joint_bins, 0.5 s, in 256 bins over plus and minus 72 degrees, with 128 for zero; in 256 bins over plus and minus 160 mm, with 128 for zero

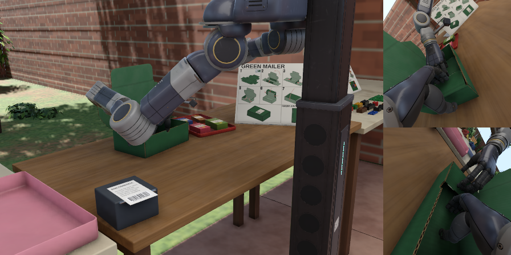R joints 31 77 -112 74 110 -31 -57, 534 -50 797, 18 0 -98, 15 99 2, 55, tips 12 13 123, 19 85 125, 4 81 125, -12 82 122, -27 84 109. L joints 34 54 -67 66 91 -74 -70, 524 83 845, 0 -16 -99, -3 99 -16, 64, tips 15 -9 125, 21 -87 125, 4 -89 125, -13 -91 122, -27 -93 108. Torso joints 565. Base. Camera -385 1028 1255, 55 -79 -28, -82 -57 -3

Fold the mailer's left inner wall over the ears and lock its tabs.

128 128 128 128 128 128 128 144 128 128 128 128 128 128 128 128 128 128 128 128 128 128 128 128 128 128 128 128 128 128 195 128 126 129 128 129 129 128 127 129 128 128 128 128 128 128 128 128 128 128
